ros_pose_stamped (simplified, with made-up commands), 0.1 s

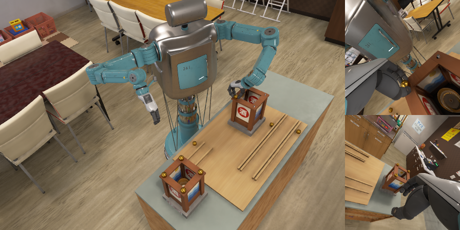R 401 -361 1156, 0 0 -100, 100 0 0, 46, tips 15 16 124, 21 77 125, 5 77 125. L 385 141 1054, 0 -1 -100, 93 37 0, 17, tips 16 -31 124, 24 -62 125, 7 -64 125. Base. Camera 1279 -565 2101, -65 22 -73, 42 90 -10
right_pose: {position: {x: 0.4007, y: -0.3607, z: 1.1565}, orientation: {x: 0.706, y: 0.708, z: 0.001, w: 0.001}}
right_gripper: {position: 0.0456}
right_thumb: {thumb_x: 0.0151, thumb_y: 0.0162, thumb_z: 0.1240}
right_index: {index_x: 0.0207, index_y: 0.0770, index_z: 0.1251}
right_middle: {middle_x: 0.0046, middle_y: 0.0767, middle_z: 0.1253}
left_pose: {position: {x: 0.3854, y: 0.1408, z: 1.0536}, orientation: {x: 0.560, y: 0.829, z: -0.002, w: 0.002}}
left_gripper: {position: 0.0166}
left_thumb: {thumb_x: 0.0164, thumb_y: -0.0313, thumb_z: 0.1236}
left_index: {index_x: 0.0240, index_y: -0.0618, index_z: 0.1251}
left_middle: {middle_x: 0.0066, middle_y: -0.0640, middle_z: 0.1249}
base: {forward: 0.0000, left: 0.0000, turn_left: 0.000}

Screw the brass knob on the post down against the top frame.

right_pose: {position: {x: 0.4002, y: -0.3609, z: 1.1557}, orientation: {x: 0.706, y: 0.708, z: 0.001, w: 0.000}}
right_gripper: {position: 0.0459}
right_thumb: {thumb_x: 0.0155, thumb_y: 0.0156, thumb_z: 0.1242}
right_index: {index_x: 0.0207, index_y: 0.0768, index_z: 0.1251}
right_middle: {middle_x: 0.0047, middle_y: 0.0768, middle_z: 0.1253}
left_pose: {position: {x: 0.3854, y: 0.1390, z: 1.0536}, orientation: {x: 0.744, y: 0.669, z: 0.002, w: -0.001}}
left_gripper: {position: 0.0019}
left_thumb: {thumb_x: 0.0154, thumb_y: -0.0413, thumb_z: 0.1207}
left_index: {index_x: 0.0230, index_y: -0.0568, index_z: 0.1231}
left_middle: {middle_x: 0.0056, middle_y: -0.0580, middle_z: 0.1229}
base: {forward: 0.0001, left: -0.0001, turn_left: 0.000}
